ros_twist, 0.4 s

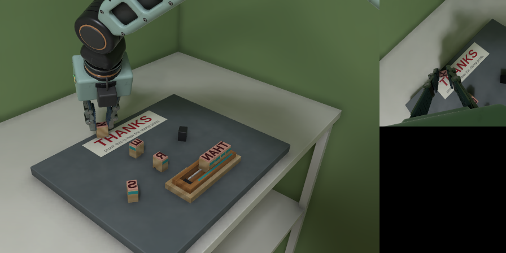R 788 71 62, 46 -10 -88, -21 -98 0, 23. Camera 122 300 493, 70 -48 -54, -54 -84 6

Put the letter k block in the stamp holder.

twist: {linear: {x: 0.000, y: 0.000, z: 0.025}, angular: {x: 0.00, y: 0.00, z: 0.00}}
gripper: {position: 0.000}
